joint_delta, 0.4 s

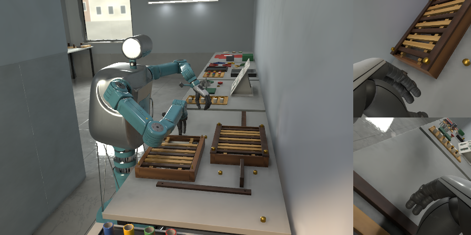R joints 66 31 -73 122 68 -66 -7, 361 0 34, 0 0 -100, 0 100 0, 50, tips 15 14 124, 24 79 125, 7 79 126. L joints 104 61 -92 135 60 -69 61, 458 180 137, 0 0 -100, -94 34 0, 25, tips 15 -26 124, 23 -67 125, 6 -67 125. Torso joints 230. Base. Camera 699 -1574 686, -21 92 -33, 98 21 -4

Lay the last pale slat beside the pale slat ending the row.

R491496494474497515476499t500500500i500500500m500500500 L500499500498500501499501t500500500i500500500m500500500 B500500500
